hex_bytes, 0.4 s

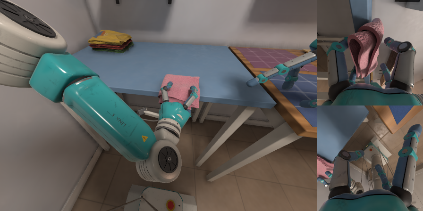R 290 140 172, -1 100 1, -17 1 -99, 41, tips 0 -27 123, 92 0 112, 0 27 123, -96 0 108. L 69 229 267, 33 3 94, -67 -70 26, 81, tips 0 49 123, 46 0 123, 0 -45 123, -48 0 123. Base. Head 9 46. Camera 1031, 0 72 70, 100 0 0

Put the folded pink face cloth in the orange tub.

800800800800800800ADB8008008008008008008008008008008008008137F58078008008005EB8007EC8027DF80080280082D80F81A800809800800800800800
